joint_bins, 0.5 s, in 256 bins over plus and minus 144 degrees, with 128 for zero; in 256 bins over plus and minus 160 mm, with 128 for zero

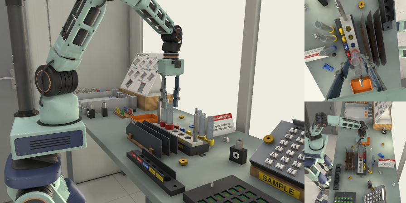R joints 57 33 70 109 -35 63 -67, 466 -21 162, 0 0 -100, -100 -8 0, 44. Torso joints 355. Base. Camera -27 -887 383, 42 88 -21, 90 -43 0

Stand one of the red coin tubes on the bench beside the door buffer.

128 128 128 128 128 128 128 50 128 128 128 128
